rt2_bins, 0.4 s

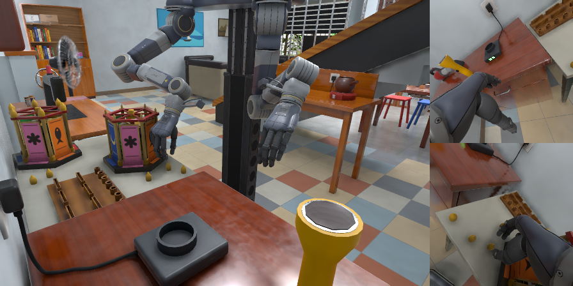R 395 11 806, 0 0 -100, 98 17 0, 31, tips 15 24 125, 24 69 125, 6 69 126, -10 41 66, -21 39 59. L 350 380 893, 0 0 -100, -100 0 0, 96, tips 15 12 123, 21 -106 124, 4 -106 125, -13 -107 122, -28 -104 102. Base. Camera 969 647 1181, -74 -56 -37, -60 80 1

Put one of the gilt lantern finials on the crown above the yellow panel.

0 128 128 122 128 128 128 173 128 128 128 128 128 128 128 128 128 128 128 128 128 128 128 128 128 128 128 128 128 0 128 128 128 128 128 128 128 128 128 128 128 128 128 128 128 128 128 128
